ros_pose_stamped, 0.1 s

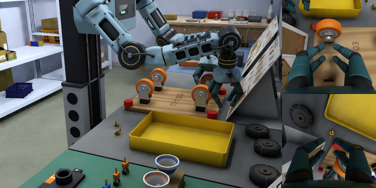R 560 -167 943, 1 18 -98, -92 -38 -8, 24, tips 18 -20 132, 19 20 131, -19 20 131, -19 -20 131. L 462 -13 933, 0 -64 -77, -100 0 0, 19, tips 18 18 131, 19 -17 131, -19 -17 131, -19 17 131. Base. Camera 658 -1171 1316, -35 87 -34, 93 37 -1
right_pose: {position: {x: 0.5604, y: -0.1672, z: 0.9433}, orientation: {x: -0.830, y: 0.551, z: 0.046, w: 0.078}}
right_gripper: {position: 0.0243}
right_thumb: {thumb_x: 0.0185, thumb_y: -0.0202, thumb_z: 0.1316}
right_index: {index_x: 0.0186, index_y: 0.0204, index_z: 0.1312}
right_middle: {middle_x: -0.0186, middle_y: 0.0201, middle_z: 0.1311}
right_ring: {ring_x: -0.0186, ring_y: -0.0201, ring_z: 0.1310}
left_pose: {position: {x: 0.4623, y: -0.0129, z: 0.9328}, orientation: {x: 0.665, y: -0.664, z: 0.242, w: 0.241}}
left_gripper: {position: 0.0187}
left_thumb: {thumb_x: 0.0183, thumb_y: 0.0177, thumb_z: 0.1314}
left_index: {index_x: 0.0186, index_y: -0.0171, index_z: 0.1312}
left_middle: {middle_x: -0.0186, middle_y: -0.0172, middle_z: 0.1312}
left_ring: {ring_x: -0.0186, ring_y: 0.0173, ring_z: 0.1311}
base: {forward: 0.0000, left: 0.0000, turn_left: 0.000}

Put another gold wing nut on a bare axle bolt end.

right_pose: {position: {x: 0.5542, y: -0.1752, z: 0.9176}, orientation: {x: -0.765, y: 0.641, z: 0.045, w: 0.037}}
right_gripper: {position: 0.0246}
right_index: {index_x: 0.0186, index_y: 0.0202, index_z: 0.1312}
right_middle: {middle_x: -0.0186, middle_y: 0.0202, middle_z: 0.1311}
right_ring: {ring_x: -0.0186, ring_y: -0.0202, ring_z: 0.1309}
left_pose: {position: {x: 0.4622, y: -0.0126, z: 0.9327}, orientation: {x: 0.665, y: -0.664, z: 0.242, w: 0.241}}
left_gripper: {position: 0.0189}
left_thumb: {thumb_x: 0.0184, thumb_y: 0.0171, thumb_z: 0.1315}
left_index: {index_x: 0.0186, index_y: -0.0172, index_z: 0.1313}
left_middle: {middle_x: -0.0186, middle_y: -0.0172, middle_z: 0.1315}
left_ring: {ring_x: -0.0186, ring_y: 0.0175, ring_z: 0.1318}
base: {forward: -0.0002, left: 0.0000, turn_left: 0.000}
